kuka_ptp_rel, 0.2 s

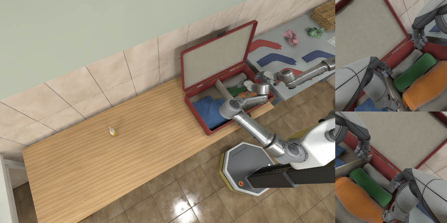R joints 92 67 -109 131 38 -57 99, 595 -182 213, 0 0 -100, 99 12 0, 74, tips 11 6 134, 25 96 135, 7 96 135, -11 97 132. L joints 88 40 -93 121 45 -76 103, 596 -13 213, 0 0 -100, -99 13 0, 74, tips 11 -6 134, 24 -96 135, 7 -96 135, -11 -96 131. Torso joints 743. Base. Camera 260 904 1459, 35 -20 -92, -48 -88 1

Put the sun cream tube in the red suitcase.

R: PTP_REL {A1 -0.01, A2 0.11, A3 0.00, A4 0.12, A5 -0.08, A6 -0.01, A7 0.03}
R: GRIP(73.9)
L: PTP_REL {A1 0.05, A2 -0.04, A3 0.01, A4 0.08, A5 0.01, A6 -0.11, A7 0.08}
L: GRIP(73.6)
SET_base({forward 1.8, left 19.7, turn_left 0.01})
